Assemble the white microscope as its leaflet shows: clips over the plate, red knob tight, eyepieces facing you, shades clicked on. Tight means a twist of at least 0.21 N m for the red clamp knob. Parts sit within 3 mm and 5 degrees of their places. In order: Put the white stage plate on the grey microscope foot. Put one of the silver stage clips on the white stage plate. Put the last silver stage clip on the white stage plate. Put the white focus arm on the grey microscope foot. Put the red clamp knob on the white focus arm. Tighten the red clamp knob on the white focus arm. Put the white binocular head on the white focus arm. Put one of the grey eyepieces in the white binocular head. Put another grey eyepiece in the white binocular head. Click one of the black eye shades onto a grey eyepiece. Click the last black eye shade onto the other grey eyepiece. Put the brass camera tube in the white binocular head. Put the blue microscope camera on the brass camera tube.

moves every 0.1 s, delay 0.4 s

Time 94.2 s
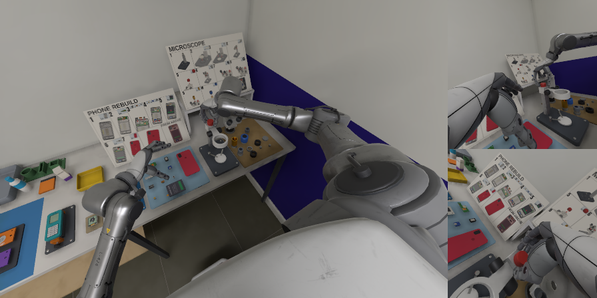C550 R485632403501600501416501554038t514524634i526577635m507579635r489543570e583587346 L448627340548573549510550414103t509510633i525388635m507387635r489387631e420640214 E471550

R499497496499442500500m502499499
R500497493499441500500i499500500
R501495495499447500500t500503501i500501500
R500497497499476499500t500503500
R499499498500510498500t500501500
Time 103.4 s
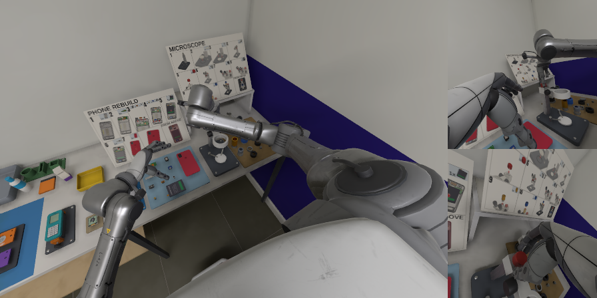C550 R485632403500600502528498596038t514524634i525577635m507578635r489545568e558601344 L448627340548573549510550414103t509510633i525388635m507387635r489387631e421640214 E471550

R500499498500459500500e542485503
R502499498500449500500
R502498498500448501500
R501499498499448501500
R500498498499448501500i500499500m500498500
R500498499499448501500t501504500i500495500m500495500
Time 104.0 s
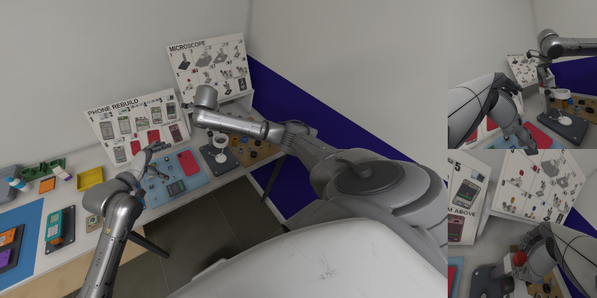C550 R486632403501600501511499599036t514524634i525577635m507577635r489544571e567599344 L449627340548573549511550414103t509510633i525388635m507387635r489387631e421640214 E471550

R501498499499448502500t501507500m500495500
R502498500499448502500t501509501i500496500m500495500
R501498499499452501500t500503500i500496500m501500500
R499498498499471501500t500499500i500499500m500499500
R498498497499491501500t500509497i499492498m500493497r500500499
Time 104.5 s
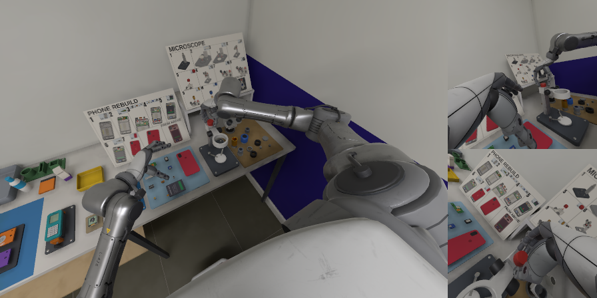C550 R485632402501600501421501561034t514525634i525575635m507575635r489544571e584585347 L448627340548573549510551414103t509510633i525388635m507387635r489387631e421640214 E471550

R500498497499504501500t502522492i498488496m499487495r500500497
R501498498500508501500t503531488i498485495m499485493
R500498498500506500500t503530489r500500497
Rt503529489i498485495m500484494r500500497
Rt503529489r500500497
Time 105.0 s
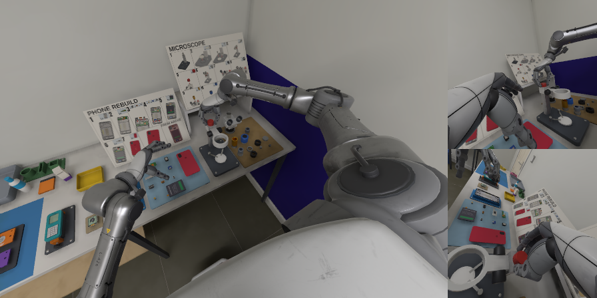C550 R486632403500600500400500504027t515530634i526572636m507573636r489544571e581575351 L448627340548573549510550414103t509510633i525388635m507387635r489387631e421640214 E471550

Rt503529489r500500497
R500497497500502500500t503529488r500501497
R499497497500510500500t503530488r500501497
R499498497500518500500t503529489r500501497
R499497497500522501500t503530489r500501498
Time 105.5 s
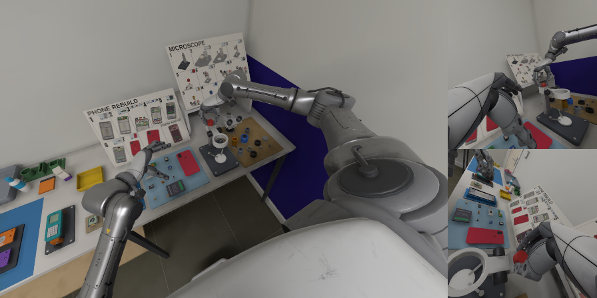C550 R486632403499600500401499511022t516532634i526570635m506571635r489544566e582575351 L448627340548573549510550414103t509510633i525388635m507387635r489387631e421640214 E471550

R499497497500523501500t503529489
R499498497500523500500t503530488r500502499
R499498497501523500500t503530488
R499498497501524500500t503530488
R498498497500524500500t503529488
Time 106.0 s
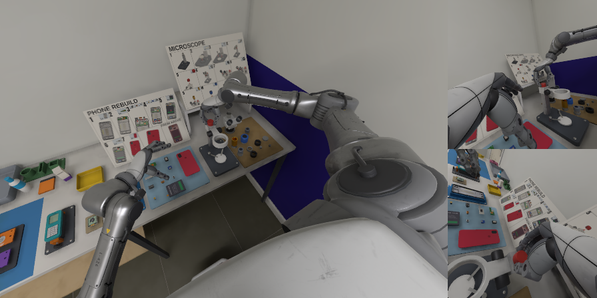C550 R486632402499600499404500526022t516532634i526570635m507571635r489545562e584577349 L448627340548573549510550414103t509510633i525388635m507387635r489387631e421640213 E471550

R498498498500524500500t503529488
R498497498501523500500t503530488
R499498499501518500500t503529489
R500498500500512500500t502529489m499483493
R501498500500509500500t502529489i498489497
